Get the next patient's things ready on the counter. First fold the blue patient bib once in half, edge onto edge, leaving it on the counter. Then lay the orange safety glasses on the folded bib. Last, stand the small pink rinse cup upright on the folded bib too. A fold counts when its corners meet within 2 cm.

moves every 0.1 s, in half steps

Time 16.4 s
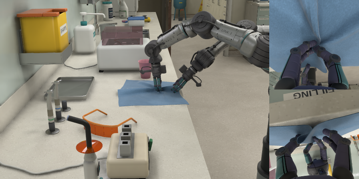C519 R538614575428569493500489401034t500473596i508519597m492519597e614563602 L523615576514599499525497597000t500503595i508499596m492498596e564547559

Rt500505500i500495500m500495500
Rt500505500i500494500m500494500
Rt500505500i500494500m500494500
Rt500506500i500494500m500494500
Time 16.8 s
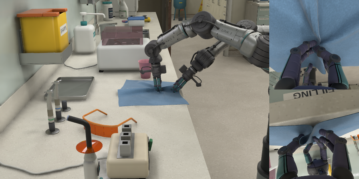C519 R538614575428569493500489401023t500479597i508513597m492513597e614563602 L523615576514599499525497597000t500503595i508499596m492498596e564547559

Rt500506500i500494500m500494500
Rt500506500i500494500m500494500
Rt500506500i500494500m500494500
Rt500506500i500494500m500494500
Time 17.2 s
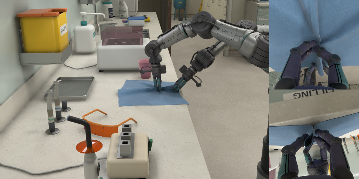C519 R538614575428569493500489401009t500486597i508506597m492506597e614563602 L523615576514599499525497597000t500503595i508499596m492498596e564547559

Rt500506500i500494500m500494500
Rt500506499i500494499m500494499
Rt500507499i500494499m500494499
Rt500506500i500495500m500495500
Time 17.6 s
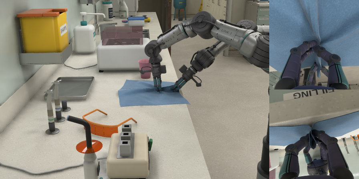C519 R538614575428569493500489401000t500492596i508501597m492501597e614563602 L523615576514599499525497597000t500503595i508499596m492498596e564547559

Rt500505500i500496500
Rt500507499
Rt500508499
Rt500509496i500492496m500492496
Rt500522486i500482489m500482489
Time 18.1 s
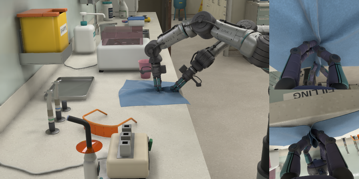C519 R538614575428569493500489401000t500494598i508501599m492501599e614563602 L523615576514599499525497597000t500503595i508499596m492498596e564547559

Rt500531473i500474480m500473480 Lt500472474i500523482m500523482
Rt500532468i500472476m500472476 Lt500482486i500512491m500512491
Rt500532469i500472477 Lt500504498i500493499m500493499
Rt500531470 Lt500517501i500482501m500482501
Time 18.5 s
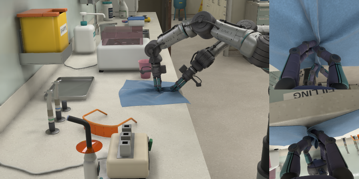C519 R538614575428569493500489401000t500496596i508500598m492500598e614563602 L523615576514599499525497597000t500503594i508498595m492497595e564547559

Rt500530471 Lt500520501i500480501m500480501
Li500483501
Lt500507500i500493500m500493500
Rt500529472m500473477 Lt500501500m500499500
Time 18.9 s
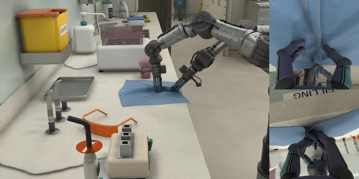C519 R538614575428569493500489401000t500497595i508499598m492500598e614563602 L523615576514599499525497597032t500522595i508479597m492479596e564547559

Lt500501500m500500501
L500498500t500495499i500504499m500504499
L500494500t500490498i500508498m500508498
R504500499 L500492500t500500501i500499500m500499500
R510500497 L500490500t500503501i500498501m500498501
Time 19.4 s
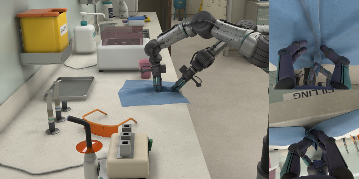C519 R538614575428569493500489401000t500498595i508499598m492500598e614563602 L523614576514599499525497597021t500516595i508484596m492484596e564547559

R518500498t500528473 L500484500m500496501
R524498499 L498478500500498502500
R531498498 L492476501499496504500
R537498497 L486480502499494504500
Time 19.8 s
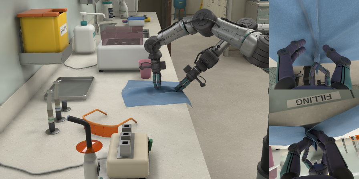C519 R543614575428569493500489401000t500498595i508499598m492500598e616561606 L522610577513599499524498597030t500521596i508480597m492480597e564545558

R539500497 L477488503499492506500
R539500497 L473496504499488510500
R539500497 L473502504501488510500
R537498497e513504524 L473504504501488508500
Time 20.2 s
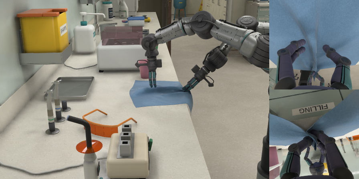C519 R551614574428569493500489401000t500498595i508499598m492500598e618560611 L517609577507600500517499599030t500521596i508480597m492480597e562548558

R531498496 L475504503501490508500
R525500497 L477504503499492508500
R518500498 L481502504499492506500
R510500499 L486502502501494504500
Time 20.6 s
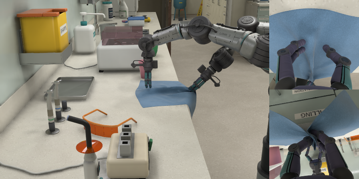C519 R556614574428569493500489401000t500498595i508499598m492500598e620560614 L512609578502600500510500600030t500521596i508480597m492480597e560552556

R504500501
L498500500500498502500
hold
hold
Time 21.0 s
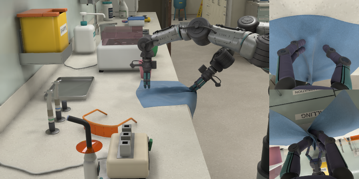C519 R557614574428569493500489401000t500498595i508499598m492500598e621560615 L511610578500600500508500600030t500521596i508480597m492480597e560553556

hold
L500504498500498500500
L499512494500494500500
L497522492500490500500
L497526494500492500500
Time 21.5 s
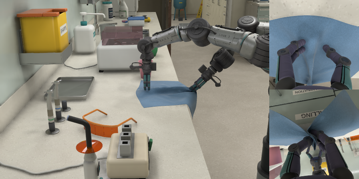C519 R557614574428569493500489401000t500498595i508499598m492500598e620560615 L510612577500600500504500600030t500521596i508480597m492480597e559554556

L499524496500494500500
L500520498
L500514498
L500508500
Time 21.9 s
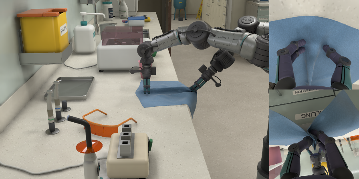C519 R557614574428569493500489401000t500498595i508499598m492500598e620560615 L510616577500600500501500600030t500521596i508480596m492480596e559556556

L500506500i500499501
L500504500
R500500500 Li500499501m500500501
Lt500500501
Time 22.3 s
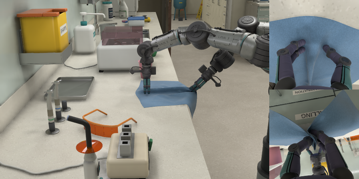C519 R557614574428569493500489401000t500498595i508499598m492500598e620560615 L510616577500600500501500600030t500521596i508480596m492480596e559556556

hold
L500506500
Li500499501
hold
Lt500501500
hold
Li500498501
Lt500497500i500503500m500503500
Lt500495500i500505500m500505500
Lt500495500
L500504498t500495500i500505500m500505500
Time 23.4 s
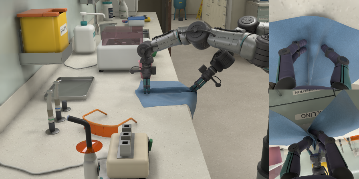C519 R557614574428569493500489401000t500498595i508499598m492500598e620560615 L510615577500600500501500600023t500517596i508483597m492483597e559556556

Lt500495500i500505500m500505500
Lt500495500i500505500m500505500
L502506500t500495500i500504500m500504500
Lt500495500i500504500m500504500
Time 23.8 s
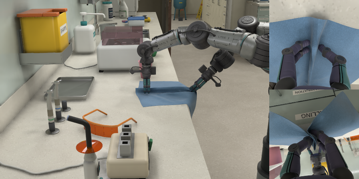C519 R557614574428569493500489401000t500498595i508499598m492500598e621560615 L510616577500600500501500600012t500512596i508488596m492488596e559556556

L500504500t500496500i500504500m500504500
Lt500496501i500504501m500504501
Lt500496501i500504501m500504501
Lt500496500i500504500m500504500
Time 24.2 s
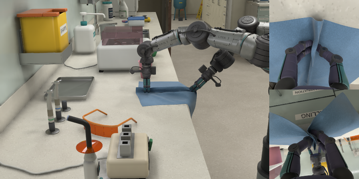C519 R557614574428569493500489401000t500498595i508499598m492500598e621560615 L510615577500600500501500600003t500507596i508493597m492492597e559556556

L500506498t500495500i500505500m500505500
Lt500495500i500505500m500505500
Lt500499500
Lt500500499i500506499m500506499
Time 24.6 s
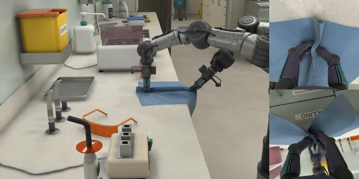C519 R557614574428569493500489401000t500498595i508499598m492500598e621560615 L510615577500600500501500600000t500505597i508495598m492495598e559556556

L500506500i500507499m500507499
Li500507499m500507499
Li500503499m500504499
Lt500485492i500510494m500510494
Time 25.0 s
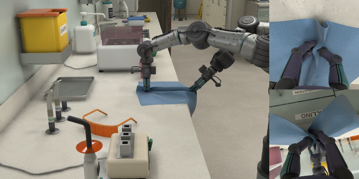C519 R557614574428569493500489401000t500498595i508499598m492500598e620560615 L510615577500600500501500600000t500508597i508499597m492498597e558556556

Lt500474482i500519487m500519487
L502504500t500468471i500525479m500525480
Lt500470472i500525480m500524481
Lt500471473
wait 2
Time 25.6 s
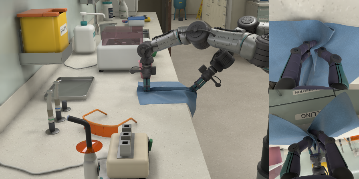C519 R557614574428569493500489401000t500498595i508499598m492500598e621560615 L510616577500600500501500600000t500504595i508499596m492500596e559556556

R491478509506498501500 L490480499510496503500
R481454518512494502500 L482458502519492509500
R474436525516490504500 L473440503527488512500
R470432528518490504500 L471432504530486514500
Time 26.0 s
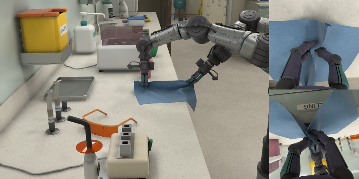C519 R554606577428569495504497400000t500498595i508499598m492500598e621553614 L506608578495599512496488599000t500504595i508499596m492500596e559549554

R468436530518490502500 L467432506532486514500
R468442530516490502500 L467438508532484514500
R470448530516492502500e505472491 L466446512532484514500
R469454532516492502500 L466452516530486514500
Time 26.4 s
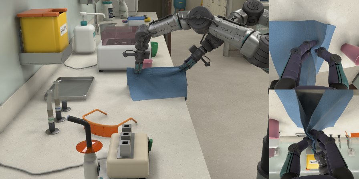C519 R547593584427568498511509401000t500498595i508499598m492500598e622543611 L499595580482592534488464592000t500504595i508499596m492500596e558541549

R469460532516490502500 L463456517530486514500
R469464534516490502500 L463460517532486514500
R465464538518490502500i500473477 L463464517532484514500
R460464541520490503500 L461468519532484516500t500472475
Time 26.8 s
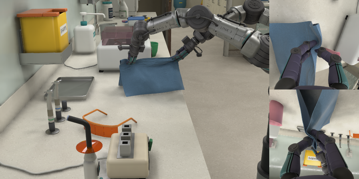C519 R539585591426567501517521404000t500498595i508499598m492500598e622542609 L492586584469580551483442580000t500504595i508499596m492500596e556540545

R458462545520490503500 L461468521532484516500
R460462543520490503500 L463470521530486514500
R467468538518490502500 L468474516527488512500
R474476531514492502500 L474482511521490509500
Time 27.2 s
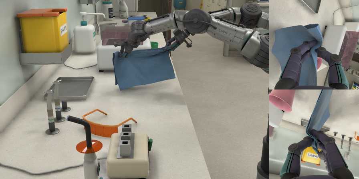C519 R530577600424565504524534409000t500498595i508499598m492500598e618547606 L484579588456564564483425564000t500503595i508499596m492500596e554542542

R485488518 L487490506511494506500
L496496503
hold
hold
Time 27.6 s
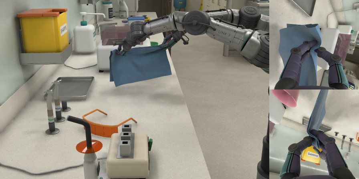C519 R528576602423564505526537411000t500498595i508499598m492500598e617549604 L482578590453559566483421559000t500503594i508499596m492500596e554543542

hold
hold
hold
hold
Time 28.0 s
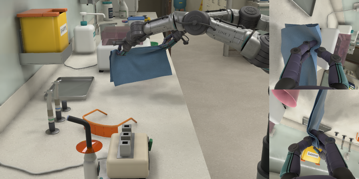C519 R528576602423564505526537411000t500498595i508499598m492500598e617549604 L482578590453559566483421559000t500503594i508499596m492500596e554543542

hold
hold
hold
hold
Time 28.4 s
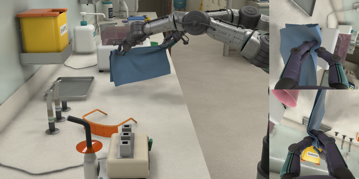C519 R528576602423564505526537411000t500498595i508499598m492500598e617549604 L482578590453559566483421559000t500503594i508499596m492500596e554543542

hold
hold
hold
hold
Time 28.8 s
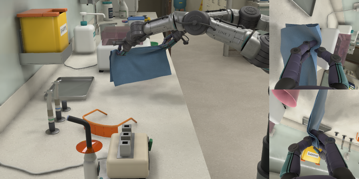C519 R528576602423564505525537411000t500498595i508499598m492500598e617549604 L482578590453559566483421559000t500503594i508499596m492500596e554543542

hold
hold
hold
hold
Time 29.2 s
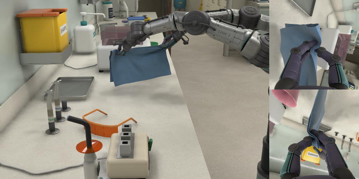C519 R528576602423564505526537411000t500498595i508499597m492500598e617549604 L482578590453559566483421559000t500503594i508499596m492500596e554543542

hold
hold
hold
hold
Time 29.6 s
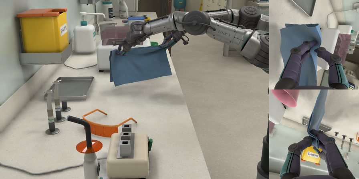C519 R528576602423564505526537411000t500498595i508499597m492500598e617549604 L482578590453559566483421559000t500503594i508499596m492500596e554543542

hold
hold
hold
hold
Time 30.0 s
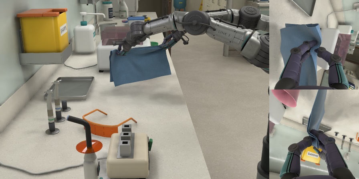C519 R528576602423564505526537411000t500498595i508499597m492500598e617549604 L482578590453559566483421559000t500503594i508499596m492500596e554543542

hold
hold
hold
hold
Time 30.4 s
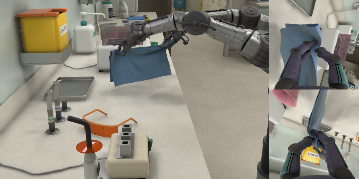C519 R528576602423564505526537411000t500498595i508499597m492500598e617549604 L482578590453559566483421559000t500503594i508499596m492500596e554543542

hold
hold
hold
hold
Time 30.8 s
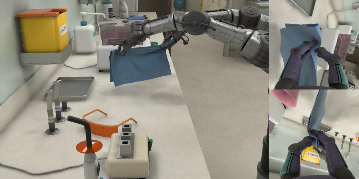C519 R528576602423564505525537411000t500498595i508499597m492500598e617549604 L482578590453559566483421559000t500503594i508499596m492500596e554543542

hold
hold
hold
hold
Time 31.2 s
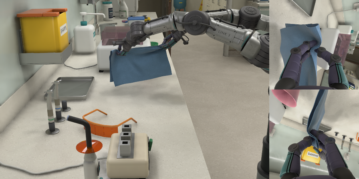C519 R528576602423564505525537411000t500498595i508499597m492500598e617549604 L482578590453559566483421559000t500503594i508499596m492500596e554543542

hold
hold
hold
hold
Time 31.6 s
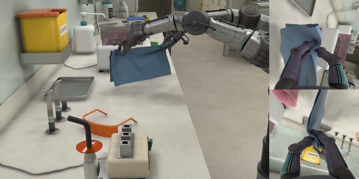C519 R528576602423564505526537411000t500498595i508499597m492500598e617549604 L482578590453559566483421559000t500503594i508499596m492500596e554543542

hold
hold
hold
hold
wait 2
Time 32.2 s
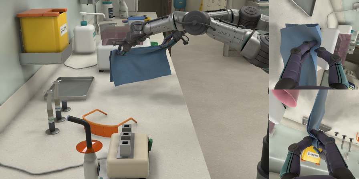C519 R528576602423564505525537411000t500498595i508499597m492500598e617549604 L482578590453559566483421559000t500503594i508499596m492500596e554543542

hold
hold
hold
hold
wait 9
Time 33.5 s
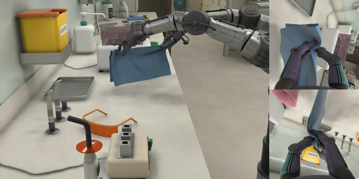C519 R528576602423564505526537411000t500498595i508499597m492500598e617549604 L482578590453559566483421559000t500503594i508499596m492500596e554543542

hold
hold
hold
hold
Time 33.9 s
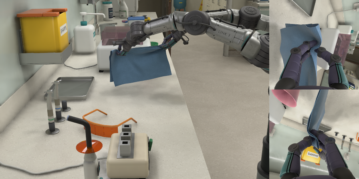C519 R528576602423564505525537411000t500498595i508499597m492500598e617549604 L482578590453559566483421559000t500503594i508499596m492500596e554543542

hold
hold
hold
hold
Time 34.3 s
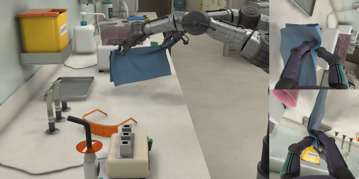C519 R528576602423564505525537411000t500498595i508499597m492500598e617549604 L482578590453559566483421559000t500503594i508499596m492500596e554543542

hold
hold
hold
hold
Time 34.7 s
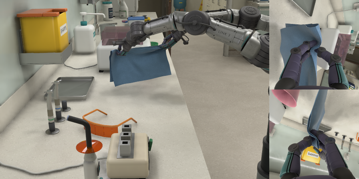C519 R528576602423564505525537411000t500498595i508499597m492500598e617549604 L482578590453559566483421559000t500503594i508499596m492500596e554543542

hold
hold
hold
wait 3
R505512493 L501504490492502497500
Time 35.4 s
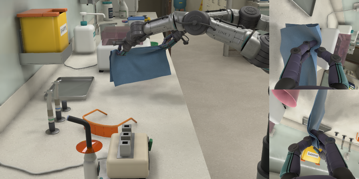C519 R528576602423564505526537411000t500498595i508499597m492500598e617549604 L482578590453559566483421559000t500503594i508499596m492500596e554543542

R509524481 L505506480485502494500
R512532471 L508506473481502491500
R514534468e503498506 L510506467477504489500
R515528464 L511508463475504489500
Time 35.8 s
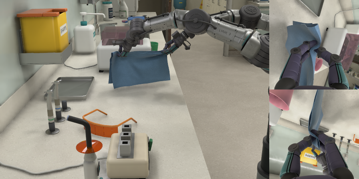C519 R530581597423564505525537411000t500498595i508499597m492500598e617548605 L484579584458570558480430569000t500503595i508499596m492500596e554542542

R515520462 L511508461473504488500
R515516460 L511506461473502490500
R515514462 L511508465473500492500
R514514470 L510520473477500491500
